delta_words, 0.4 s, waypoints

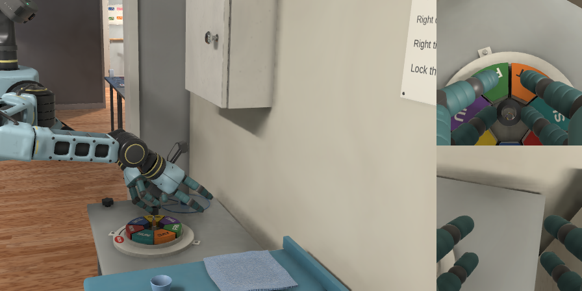R -44 429 1119, 65 64 41, 53 0 -85, 58, tips 19 -37 131, 19 37 131, -19 37 131, -19 -37 131. L -164 525 1310, 59 72 -37, -53 0 -85, 17, tips 19 17 131, 19 -17 131, -19 -18 131, -19 18 131. Base. Camera 1490, 1 26 97, 100 -3 0

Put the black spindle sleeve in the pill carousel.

R right 0t500500500i500500500m500500500r500500500 L left 2 down 24 tipaway 0 open 1t500500500i500499500m500505499r500495499 B500500500
